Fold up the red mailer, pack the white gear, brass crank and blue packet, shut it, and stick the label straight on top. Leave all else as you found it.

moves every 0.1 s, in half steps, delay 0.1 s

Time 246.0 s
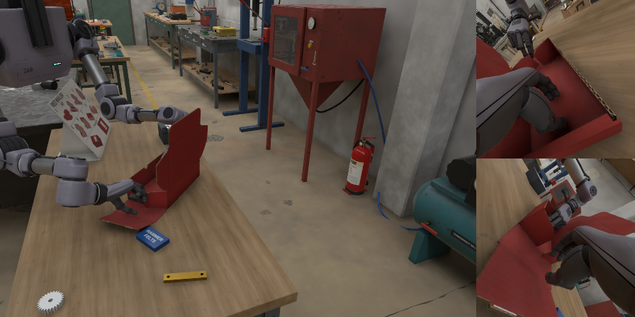C527 R423654471552584517531463587036t515521624i523573625m505573625r489540566l473537559e325614482 L438662530500600499532501595043t516482624i523424625m505425625r489460565l473463559e375609580

R508502527 Lt499486498r500500497
R507504523t500496500 Lt498491499i500506499m500499500r500500497l500500498
R505504520i500501500 Lt497495500i500502500m500497501l500500498
R499502507 Lt497498500i500501500m500496501r500500497l500500498
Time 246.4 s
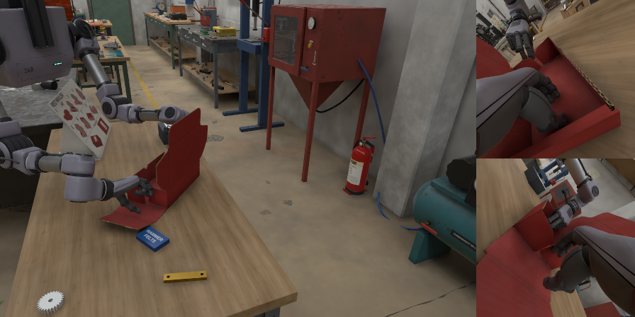C527 R426655476552584517531463587053t515513624i524581625m505581625r489540566l473537559e327615485 L439662530500600499533501594036t519479623i523427625m505430624r489460561l473463556e375609581

R488498484 Lt497499501i500499500m500497501r500499498l500499498
R475492461 Lt497500501l500499499
R468484446 Lt497500501r500499501l500499501
R464476442 Lt496501501m500498500r500500502l500500502
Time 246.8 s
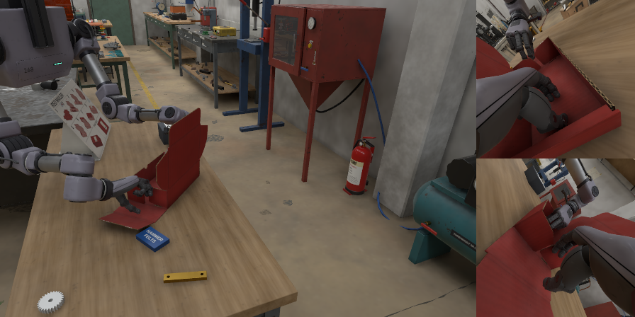C527 R424653472552583517531463587054t515512624i524581625m505581625r489540566l473537559e324615481 L439662530500600499533501594038t519479623i523427624m505426625r488459559l473462554e375609581

R463466440 Li500498501r500500503l500500502
R465466444505496496500 Lt496501501l500500502
R466474447513488485500 Li500497501r500501502
R464490446519486475500 Lt496501501r500501502l500500502
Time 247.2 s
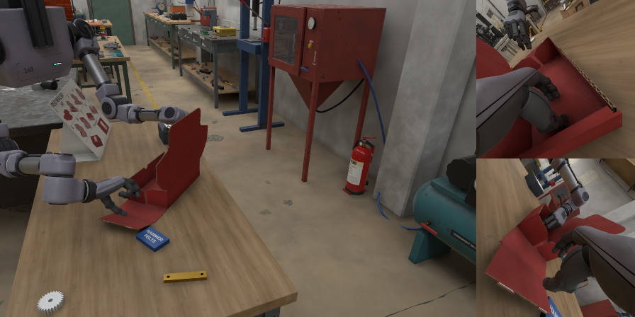C527 R417647461554582520529460587054t515512624i524581625m505581625r489540566l473537559e319611470 L438662530500600499533501594039t519480623i523428625m505425625r489459562l473462556e375609581

R464506446524490471500
R468526460522496476500
R480538476517498485500 Lr500500501
R491544495513500494500
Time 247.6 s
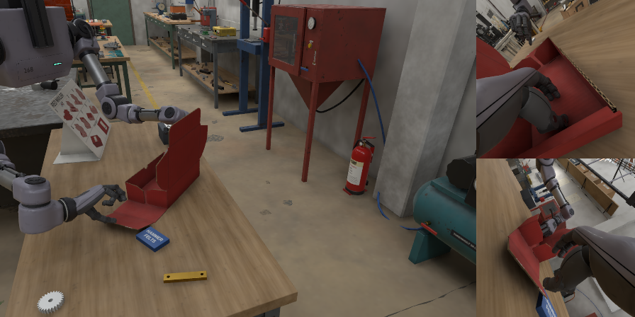C527 R411648452566567535515443581054t515512624i524581625m505581625r489540566l473537559e321605462 L438662530500600499533501594039t519481623i523428625m505425625r489460564l473462558e375609581

R499538507508500498500
R500530518504500500500
R504520527504500498500
R508512536504500500500 Ll500501501
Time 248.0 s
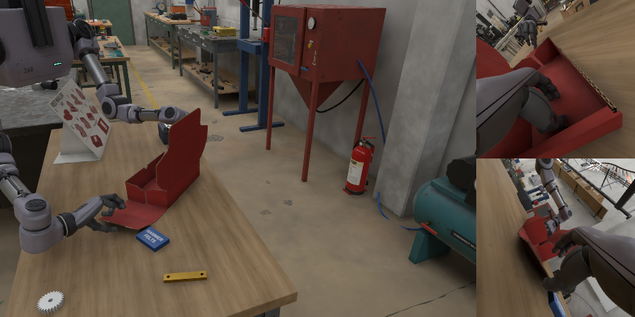C527 R412655454568563538513438578054t515512624i524581625m505581625r489540566l473537559e326603463 L438662530500600499533501594039t519481623i523428625m505425625r489460564l473462558e375609581

R510506540504500500500
R506504532
R501502517502500499500
hold
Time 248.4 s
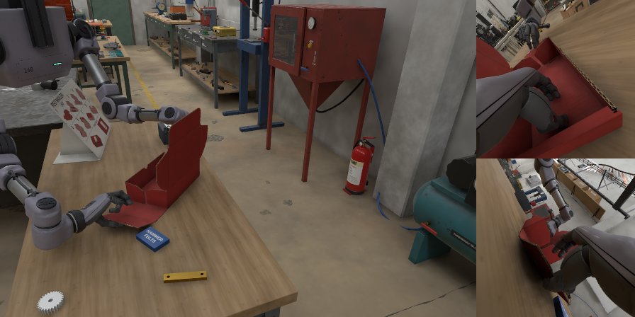C527 R414656462568561540513436576054t515512624i524581625m505581625r489540566l473537559e325606467 L438662530500600499533501594039t519480623i523428625m505425625r489460564l473463559e375609581

hold
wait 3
R492502497
hold
hold
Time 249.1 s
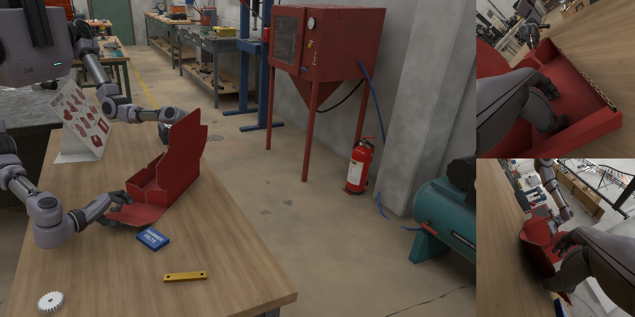C527 R414656461568561540512436576054t515512624i524581625m505581625r489540566l473537559e325606467 L438662530500600499533501594039t519480623i523428625m505425625r489460564l473463559e375609581

hold
Rt500502500i500498500m500499500
R496500497t500506500i500495500m500495500
hold
R496498495i500495500m500495500
Rt500499500i500495500m500495500
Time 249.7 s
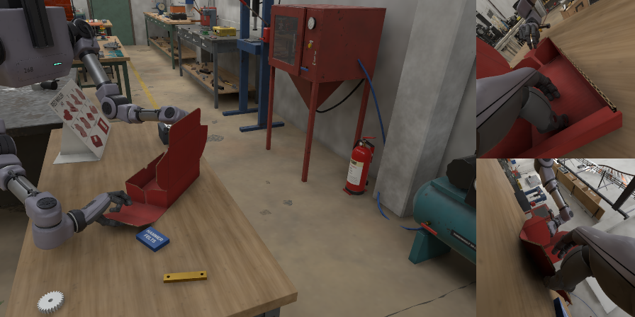C527 R414656461568561540512436576045t515517624i523577625m505577625r489540566l473537559e325606467 L438662530500600499533501594039t519480623i523428625m505425625r489460564l473463559e375609581

R496498495i500495500m500495500
Ri500495500m500495500
R496498497i500495500m500495500
R496498497i500495500m500496500
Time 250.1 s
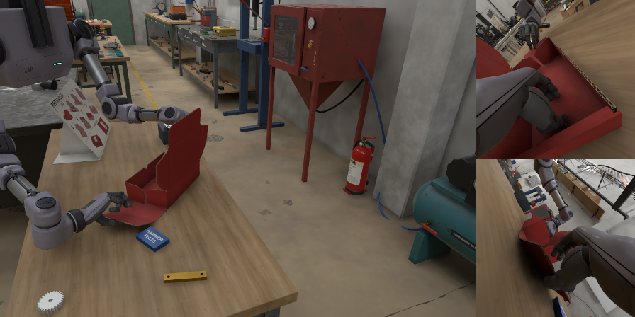C527 R414655461568561540512436576040t515516624i523571625m505571625r489540566l473537559e325606466 L438662530500600499533501594039t519480623i523428625m505425625r489460564l473463559e375609581

Ri500495500m500495500
R496500495i500495500m500495500
Ri500495500m500495500
R496498495i500495500m500495500
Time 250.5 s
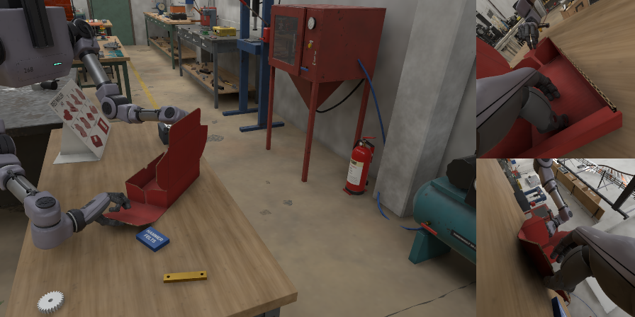C527 R414655460568561540512436576034t515515624i522564625m505564625r489540566l473537559e325605466 L438662530500600499533501594039t519480623i523428625m505425625r489460564l473463559e375609581

Ri500495500m500495500
R496498497i500495500m500495500
R496498497i500495500m500495500
Ri499495500m500495500
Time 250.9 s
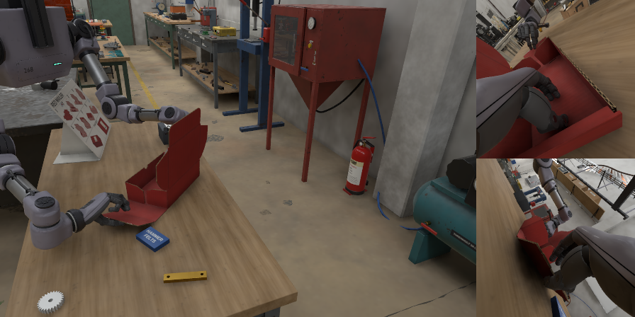C527 R414654460568561540512436576028t515515624i521558625m505558625r489540566l473537559e325605466 L438662530500600499533501594039t519480623i523428625m505425625r489460564l473463559e375609581

R496498495i499495500m500495500
Ri500495500m500495500
R497498499498500501500t500508500i500498499m500499499
R499488507491500504500t501517498i500495497m500497497r500501498l500501498
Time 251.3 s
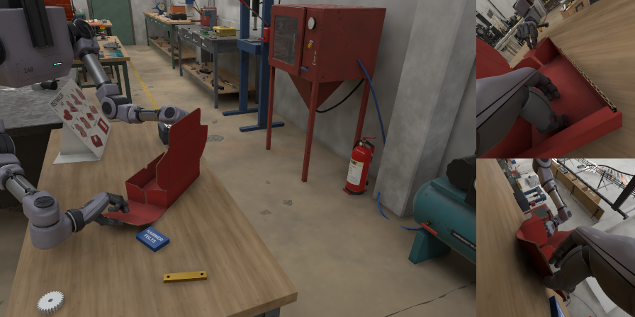C527 R414654459568561540512436576022t515515624i521552626m505552625r489540566l473537559e325605466 L438662530500600499533501594039t519480623i523428625m505425625r489460564l473463559e375609581

R501474517483500506500t502527494i499490495m500491495r500500497l500500497
R504460527476500509500t502528491i499488495m500489494r500500497
R506450532471500509500t502520493m500492496r500500497l500500498
R508450540469500510500t502516495i499489496m500494498r500500497l500500498
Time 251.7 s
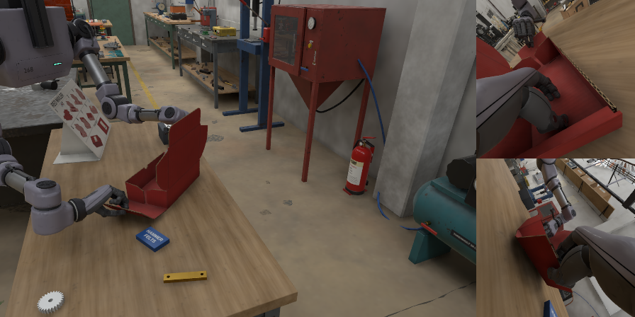C527 R416648463565570531516448584000t515533622i520547623m505545621r489540563l473537557e317612470 L438662530500600499533501594039t519480623i523428625m505425625r489460564l473463559e375609581

R511454546469500510500t502516495r500500497l500500498
R512460549471500509500t503520493i499487495m500491497r500501497l500500498
R513466551473500508500t503522492r500501497l500501498
R515470555476498509500t503524492i499487494m500489495l500501498
